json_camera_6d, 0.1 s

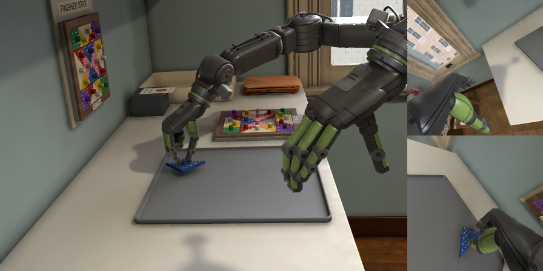R -50 54 1132, 8 94 33, -95 17 -27, 1, tips 15 34 124, 16 57 126, 6 44 71, -9 40 63, -21 39 56. L 168 43 599, 8 94 33, 99 -11 8, 96, tips 15 12 123, 21 -106 124, 4 -106 125, -13 -107 122, -28 -104 102. Base. Camera 1223, -8 -94 -33
{"right": {"position": [-0.050, 0.054, 1.132], "rotation": [0.310, 0.291, -0.905, -0.948, 0.170, -0.270], "gripper": 0.001, "thumb": [0.015, 0.034, 0.124], "index": [0.016, 0.057, 0.126], "middle": [0.006, 0.044, 0.071], "ring": [-0.009, 0.040, 0.063], "little": [-0.021, 0.039, 0.056]}, "left": {"position": [0.168, 0.043, 0.599], "rotation": [-0.114, -0.325, 0.939, 0.990, -0.112, 0.082], "gripper": 0.096, "thumb": [0.015, 0.012, 0.123], "index": [0.021, -0.106, 0.124], "middle": [0.004, -0.106, 0.125], "ring": [-0.013, -0.107, 0.122], "little": [-0.028, -0.104, 0.102]}, "base": [0.000, 0.000, 0.000]}

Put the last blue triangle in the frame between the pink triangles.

{"right": {"position": [-0.042, 0.029, 1.135], "rotation": [0.258, 0.301, -0.918, -0.963, 0.155, -0.220], "gripper": 0.000, "thumb": [0.016, 0.040, 0.122], "index": [0.017, 0.050, 0.124], "middle": [0.006, 0.044, 0.068], "ring": [-0.009, 0.040, 0.060], "little": [-0.021, 0.039, 0.054]}, "left": {"position": [0.168, 0.043, 0.599], "rotation": [-0.114, -0.324, 0.939, 0.990, -0.110, 0.083], "gripper": 0.096, "thumb": [0.015, 0.012, 0.123], "index": [0.021, -0.106, 0.124], "middle": [0.004, -0.106, 0.125], "ring": [-0.013, -0.107, 0.122], "little": [-0.028, -0.104, 0.102]}, "base": [0.000, 0.000, 0.000]}
